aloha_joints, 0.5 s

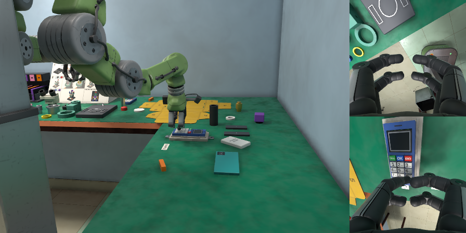R joints -8 -31 73 55 154 99 -48, 496 -120 51, 23 11 -97, -87 -41 -26, 0, tips 0 -1 147, 18 11 108, -18 11 108, -18 -11 108. L joints 32 -12 87 38 61 -149 113, 449 429 200, 0 0 -100, -10 -100 0, 15, tips 18 16 131, 18 -15 131, -18 -14 130, -18 15 130. Torso joints 702. Base. Camera -392 -739 398, 78 56 -27, 58 -82 -3
[0.563, -0.203, 1.515, 0.664, 1.066, -2.600, 1.972, 0.12, 0.018, 0.016, 0.131, 0.018, -0.015, 0.131, -0.018, -0.014, 0.130, -0.018, 0.015, 0.130, -0.137, -0.549, 1.278, 0.962, 2.691, 1.732, -0.837, 0.00, 0.000, -0.001, 0.147, 0.018, 0.011, 0.108, -0.018, 0.011, 0.108, -0.018, -0.011, 0.108, 0.702, 0.000, 0.000, 0.000]

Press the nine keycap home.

[0.559, -0.192, 1.506, 0.660, 1.061, -2.596, 1.974, 0.12, 0.018, 0.015, 0.131, 0.018, -0.015, 0.131, -0.018, -0.014, 0.130, -0.018, 0.014, 0.130, -0.134, -0.529, 1.220, 0.948, 2.721, 1.668, -0.817, 0.00, 0.001, -0.001, 0.147, 0.018, 0.011, 0.108, -0.018, 0.011, 0.109, -0.018, -0.010, 0.108, 0.702, 0.000, 0.000, 0.000]
